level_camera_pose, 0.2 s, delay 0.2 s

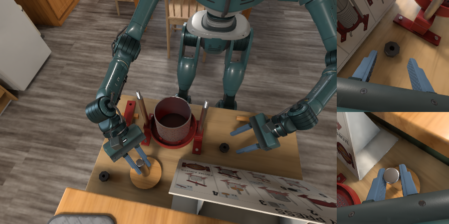R -103 577 148, 46 70 -55, -77 0 -64, 25. L 216 643 246, -73 67 -10, -14 -1 99, 57. Base. Camera 1472, -4 86 50, 100 4 0
R474644287546570445423500436025 L554661311427567490486499599057 B500500500

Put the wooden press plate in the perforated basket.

R474643287546570445423500436000
